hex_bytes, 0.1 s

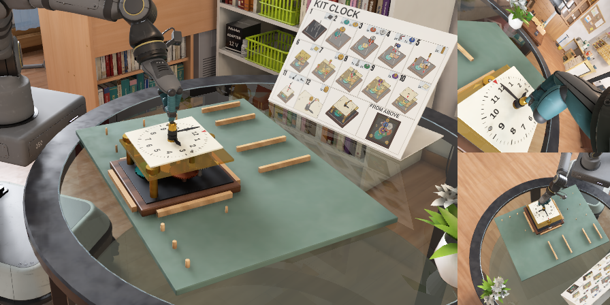R -99 496 1014, 1 100 0, 50 -1 -87, 0, tips 18 37 67, 15 40 104, 5 37 62. Base. Camera 649, 1 49 87, 100 -3 0

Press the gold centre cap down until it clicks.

8028027C2800800800FFF800800800800800800800800800800800800
